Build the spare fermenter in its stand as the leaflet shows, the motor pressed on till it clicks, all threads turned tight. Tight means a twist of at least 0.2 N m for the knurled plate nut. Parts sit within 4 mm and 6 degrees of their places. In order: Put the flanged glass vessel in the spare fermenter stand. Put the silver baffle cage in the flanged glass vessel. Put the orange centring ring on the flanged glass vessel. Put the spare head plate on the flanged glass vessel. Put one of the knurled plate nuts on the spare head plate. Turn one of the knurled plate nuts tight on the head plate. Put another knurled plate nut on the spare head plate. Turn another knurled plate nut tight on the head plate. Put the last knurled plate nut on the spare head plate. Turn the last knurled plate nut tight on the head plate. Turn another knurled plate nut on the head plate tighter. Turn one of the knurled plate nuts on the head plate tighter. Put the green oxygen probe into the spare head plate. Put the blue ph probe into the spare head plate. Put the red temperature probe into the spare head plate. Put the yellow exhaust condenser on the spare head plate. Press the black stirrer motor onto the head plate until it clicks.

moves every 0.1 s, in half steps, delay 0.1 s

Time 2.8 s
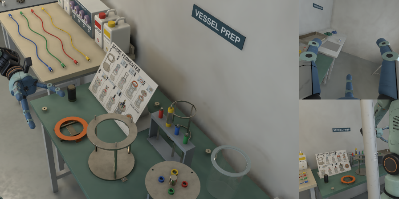C541 R424693457561507421421518441142t500418647i571541647m429541647e327636470

hold
R500492500e500494500
R502476501e500478500
R502462501501500498500e502462501
R504464501e505456504
R502474501e505464504
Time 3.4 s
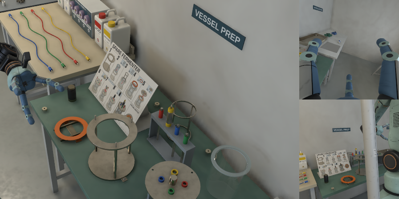C541 R424686457561507421422519441142t500418647i571541647m429541647e327631470

R498492499499500502500e503482503
R496504499
hold
hold
hold
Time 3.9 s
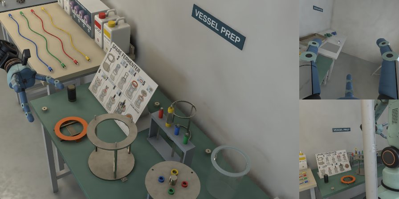C541 R424685457561507421422518441142t500418647i571541647m429541647e328627471

hold
B501499500
B503496501
B506492501
B509489501
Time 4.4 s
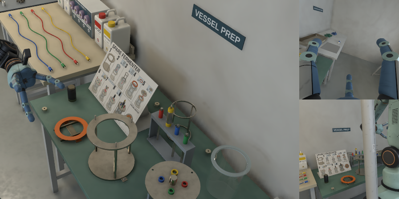C541 R425685457561507421422518441142t500418647i571541647m429541647e329627470

B511486501
B513483502
B516480503
B518478503
B519475503
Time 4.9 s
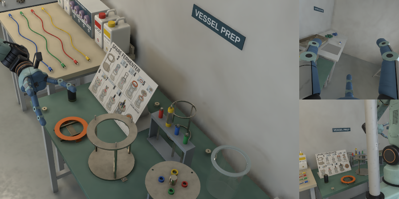C541 R436685453562507422422518440142t500418647i571541647m429541647e338627466

B521473503
B523471504
B525469504
B527467504
B527465504
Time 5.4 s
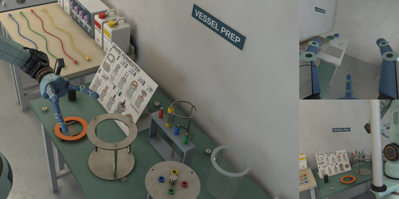C541 R455685446563507423423518439142t500418647i571541647m429541647e357627458

B528464504
B529463504
B530462505
B531462505
B531461505
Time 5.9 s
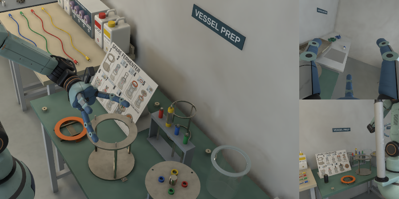C541 R480685438564507424424518438142t500418647i571541647m429541647e380627449

B531461505
B530461505
B529463504
B529464504
B529464505
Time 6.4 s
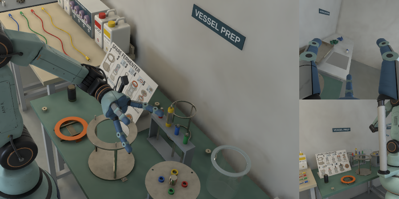C541 R505685430566507425425518436142t500418647i571541647m429541647e406627439

B527465505
B526467504
B524469503
B522472503
B521474503
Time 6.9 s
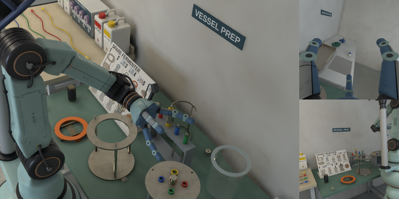C541 R528685424567507426426518435142t500418647i571541647m429541647e428627431

B519476503
B517479503
B515482503
B512484502
B510487501
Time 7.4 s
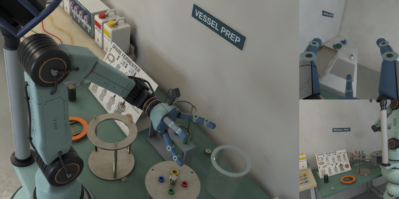C541 R542685420568507427427518434142t500418647i571541647m429541647e444627426

B507490501
B505494501
B503497500
hold
hold
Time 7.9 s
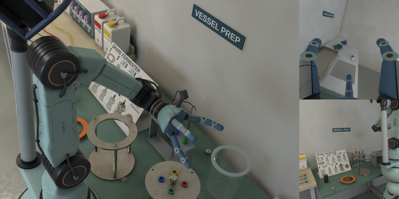C541 R547685419568507427427518434142t500418647i571541647m429541647e450627424

hold
R496518511509500505500t500507500i494497500m506497500
R491538526519502511500t500512500i490494500m510494500
R482558545529504519500t500511500i490494500m510494500
R473572558536502523500t500509499i491495499m509495499
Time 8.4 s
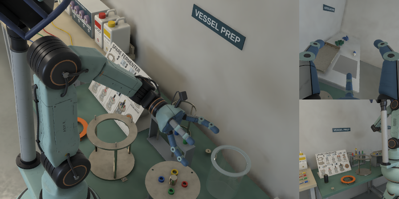C541 R545691423566518427425520437130t500427647i563536647m437536647e450627424

R466578568540502525500t500506500i491495500m509495500
R459574575540504525500t500505500i490495500m510495500
R455568580539502526500t500505500i490494500m510494500
R452562583539502526500t500507500i490494500m510494500
R448554583538502526500t500508500i490494500m510494500
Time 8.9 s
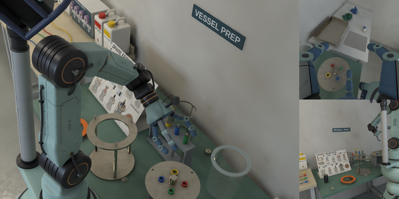C541 R534712443555557439418523447102t500437647i549529647m451529647e454627426

R444550587536502525500t500508500i496498500m504498500
R440544587536502525500t500508500i496498500m504498500
R439538585534504525500t500508500i497498500m503498500
R434532587533504526500t500504500i500499500m501500500
R432526586531502526500t500511499i482489497m518490497
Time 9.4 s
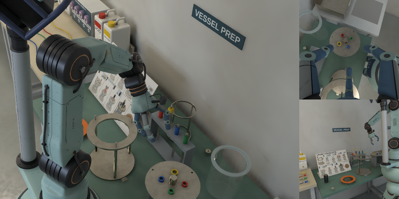C541 R517725466538583460412519456082t500449647i541524647m459524647e456627428

R427520587531502526500t500504500i499499500m501499500
R426516584529504525500t500515498i483490496m517490496
R424510584529504525500t500499500i507504501m493504501
R422506583529504525500t500497500
R424504577527504524500
